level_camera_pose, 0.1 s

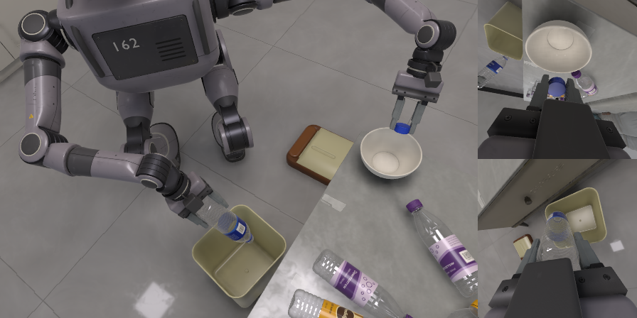R -158 824 361, 46 88 -10, -75 32 -58, 61. L 313 725 520, -22 83 -52, 92 0 -39, 32. Camera 1346, -9 84 53, 99 11 0
R460706340546588490425532442061 L578681380478583448592500461032

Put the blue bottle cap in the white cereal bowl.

R460711341542589484422525442057 L578681380478583448592500461000
